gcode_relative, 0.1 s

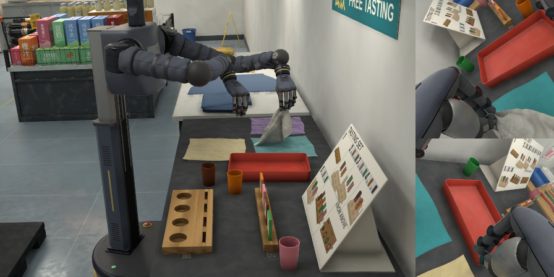R 497 -25 183, 5 -8 -100, 75 -66 9, 0, tips 11 42 121, 23 47 125, 4 57 125, -12 51 122, -28 53 109. L 645 75 181, 5 -7 -100, -33 94 -8, 0, tips 15 -34 124, 21 -48 125, 4 -48 125, -13 -47 122, -28 -49 109. Base. Camera 940 -1901 785, -28 89 -35, 96 29 -4

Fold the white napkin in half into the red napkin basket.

T1 M100 (middle) 0.0 -0.9 0.0
M100 (base) 15.7 -0.4 -3.5
